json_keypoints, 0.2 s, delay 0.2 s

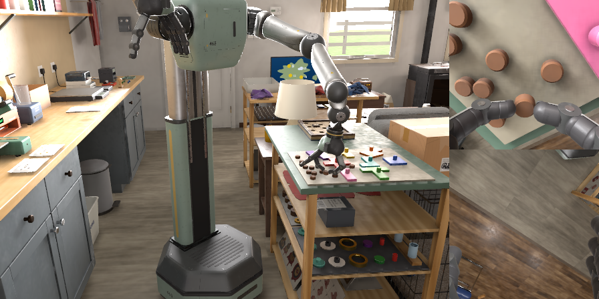R 430 -507 1294, 0 0 -100, 0 100 0, 126, tips 0 -75 145, 23 74 147, 0 74 147, -23 74 147. L 587 93 813, -13 -1 -99, 99 11 -13, 15, tips 0 18 129, 23 -94 137, 0 -15 130, -23 -94 137. Base. Camera 1276 -1068 1365, -69 64 -33, 69 73 -2
{"right": {"points": [430.5, -507.6, 1413.8, 430.3, -580.3, 1293.6, 430.2, -434.2, 1294.0], "thumb": [0.0, -75.3, 145.1], "index": [23.0, 73.6, 146.7], "middle": [0.0, 73.6, 146.7], "ring": [-23.0, 73.6, 146.7]}, "left": {"points": [602.9, 95.0, 932.1, 604.7, 95.2, 810.8, 569.8, 91.4, 815.5], "thumb": [0.0, 17.9, 128.7], "index": [23.0, -93.6, 136.7], "middle": [0.0, -15.2, 130.3], "ring": [-23.0, -93.6, 136.7]}, "base": [0.0, 0.0, 0.000]}

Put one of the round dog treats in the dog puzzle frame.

{"right": {"points": [430.1, -506.9, 1414.2, 430.0, -579.7, 1294.1, 429.9, -433.6, 1294.3]}, "left": {"points": [562.4, 154.9, 974.7, 556.8, 154.0, 854.4, 536.7, 150.5, 857.1], "thumb": [0.0, 16.7, 127.9], "index": [23.0, -96.5, 133.9], "middle": [0.0, -12.2, 129.0], "ring": [-23.0, -96.5, 133.9]}, "base": [-0.1, 0.0, 0.000]}
